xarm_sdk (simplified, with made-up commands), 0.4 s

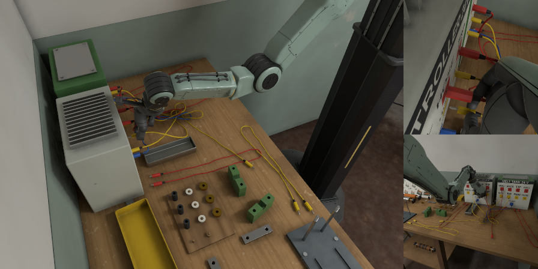R 762 130 95, 29 26 -92, 7 -96 -26, 0, tips 20 40 129, 25 63 131, 8 54 76, -14 52 67. Base. Camera 647 813 827, -10 -66 -74, -99 15 -1
arm.set_servo_cartesian([762.4, 129.6, 95.2, -164.5, -17.0, -0.7])
arm.set_gripper_position(0)
arm.move_thumb(20.1, 40.2, 129.4)
arm.move_index(25.3, 62.8, 131.4)
arm.move_middle(8.4, 54.1, 75.9)
arm.move_ring(-13.8, 51.5, 67.5)
base.move(0.0, 0.0, 0.0)

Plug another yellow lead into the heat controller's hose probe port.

arm.set_servo_cartesian([773.1, 132.2, 94.6, -164.4, -17.1, -0.6])
arm.move_thumb(23.8, 55.2, 122.2)
arm.move_index(28.0, 48.7, 122.1)
arm.move_middle(8.4, 54.2, 75.4)
arm.move_ring(-13.8, 52.0, 66.9)
base.move(0.2, 0.0, 0.0)
